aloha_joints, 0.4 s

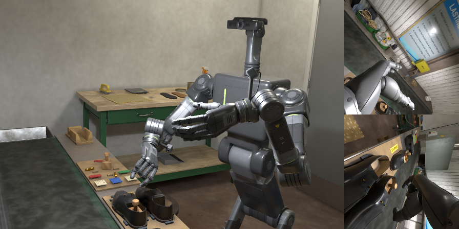R joints 36 20 -38 105 30 -67 -44, 541 -63 137, 64 -17 -75, 24 97 -2, 42, tips 16 8 120, 15 85 120, 6 44 74, -10 40 66, -21 39 60. L joints 52 28 -1 94 66 -77 80, 589 213 445, 24 -96 -12, -92 -26 29, 96, tips 15 12 123, 21 -106 124, 4 -106 125, -13 -107 122, -28 -104 102. Torso joints 378. Base. Camera 1312 908 688, -67 -70 -24, -73 68 4
[0.913, 0.483, -0.012, 1.637, 1.148, -1.339, 1.394, 1.00, 0.015, 0.012, 0.123, 0.021, -0.106, 0.124, 0.004, -0.106, 0.125, -0.013, -0.107, 0.122, -0.028, -0.104, 0.102, 0.624, 0.354, -0.658, 1.831, 0.527, -1.169, -0.770, 0.43, 0.016, 0.008, 0.120, 0.015, 0.085, 0.120, 0.006, 0.044, 0.074, -0.010, 0.040, 0.066, -0.021, 0.039, 0.060, 0.378, 0.000, 0.000, 0.000]

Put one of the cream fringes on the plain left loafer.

[0.913, 0.483, -0.012, 1.636, 1.148, -1.339, 1.393, 1.00, 0.015, 0.012, 0.123, 0.021, -0.106, 0.124, 0.004, -0.106, 0.125, -0.013, -0.107, 0.122, -0.028, -0.104, 0.102, 0.525, 0.563, -0.474, 1.942, 0.883, -1.308, -0.779, 0.33, 0.015, 0.017, 0.111, 0.016, 0.077, 0.113, 0.006, 0.044, 0.073, -0.010, 0.040, 0.066, -0.021, 0.040, 0.059, 0.378, 0.000, 0.000, 0.000]
